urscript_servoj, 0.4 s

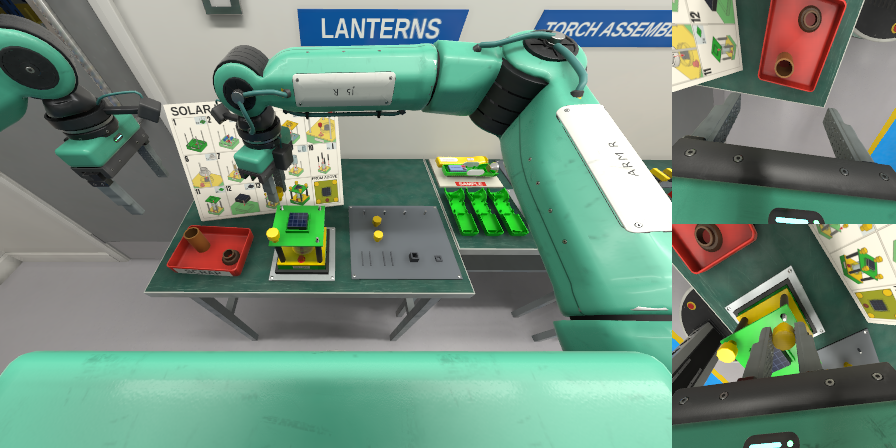R joints 105 2 -91 93 -76 89 -159, 477 128 180, 0 0 -100, 94 -35 0, 23. L joints 102 73 -81 122 104 -105 -38, 446 362 216, 1 0 -100, -100 -1 -1, 90. Torso joints 530. Base. Head 0 52. Camera 130 3 514, 61 0 -79, 0 -100 0
servoj([1.8261, 0.0388, -1.5827, 1.6229, -1.3197, 1.5496, -2.7789]) # right
rq_move(201) # right
servoj([1.7887, 1.2666, -1.4140, 2.1289, 1.8137, -1.8364, -0.6610]) # left
rq_move(47) # left
set_torso([0.530])
set_base([0.000, 0.000, 0.0000])
set_head([0.0012, 0.9055])

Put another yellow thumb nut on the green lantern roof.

servoj([1.7963, 0.0392, -1.6065, 1.6339, -1.3507, 1.5240, -2.7724]) # right
rq_move(255) # right
set_base([0.000, 0.000, -0.0005])
